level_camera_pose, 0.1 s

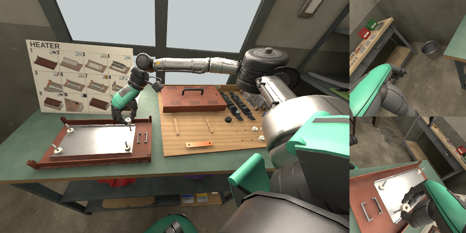R -150 365 342, 0 100 0, -81 1 -59, 13, tips 14 32 124, 24 59 126, 6 61 125, -10 43 56, -22 42 51. L -525 282 -76, 0 100 -1, 92 -1 -40, 96, tips 15 12 123, 21 -106 124, 4 -106 125, -13 -107 122, -28 -104 102. Base. Head -35 37. Camera 448, 6 70 72, 100 -9 0
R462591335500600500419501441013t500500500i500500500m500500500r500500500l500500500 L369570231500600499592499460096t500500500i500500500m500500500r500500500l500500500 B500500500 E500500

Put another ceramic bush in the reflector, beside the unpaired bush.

R462592335501600500419501441000t501512497i499494498m500495498l501500501
